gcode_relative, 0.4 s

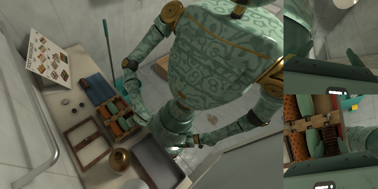R 379 -135 806, -2 -42 -90, -100 4 0, 42. L 176 135 635, 46 -62 -64, 89 29 36, 110. Base. Camera 602 141 1606, -41 -39 -83, -75 66 6

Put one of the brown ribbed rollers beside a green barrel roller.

T1 G91 G1 X-0.2 Y0.6 Z1.9 A0.0 B0.0 C-0.4 S57.5
